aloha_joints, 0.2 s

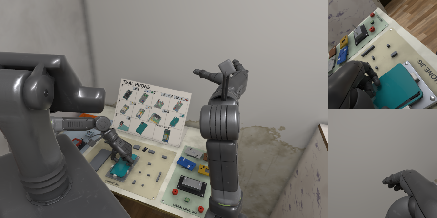R joints 60 -6 -19 124 15 -86 100, 458 31 591, 38 92 0, 92 -38 10, 96, tips 15 -12 123, 21 106 124, 4 106 125, -13 107 122, -28 104 102. L joints -9 70 -10 104 97 -53 -59, 333 365 24, 0 1 -100, -46 89 1, 25, tips 16 -18 106, 16 -74 108, 6 -43 74, -10 -40 66, -21 -39 59. Torso joints 359. Base. Camera -33 -291 814, 57 62 -54, 75 -66 5
[-0.153, 1.219, -0.182, 1.812, 1.690, -0.931, -1.038, 0.26, 0.016, -0.018, 0.106, 0.016, -0.074, 0.108, 0.006, -0.043, 0.074, -0.010, -0.040, 0.066, -0.021, -0.039, 0.059, 1.056, -0.098, -0.336, 2.160, 0.259, -1.497, 1.737, 1.00, 0.015, -0.012, 0.123, 0.021, 0.106, 0.124, 0.004, 0.106, 0.125, -0.013, 0.107, 0.122, -0.028, 0.104, 0.102, 0.359, 0.000, 0.000, 0.000]

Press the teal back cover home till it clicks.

[-0.152, 1.220, -0.180, 1.810, 1.693, -0.934, -1.040, 0.42, 0.015, -0.006, 0.119, 0.015, -0.085, 0.120, 0.006, -0.043, 0.075, -0.010, -0.040, 0.067, -0.021, -0.039, 0.059, 1.056, -0.098, -0.336, 2.159, 0.259, -1.496, 1.737, 1.00, 0.015, -0.012, 0.123, 0.021, 0.106, 0.124, 0.004, 0.106, 0.125, -0.013, 0.107, 0.122, -0.028, 0.104, 0.102, 0.359, 0.000, 0.000, 0.000]
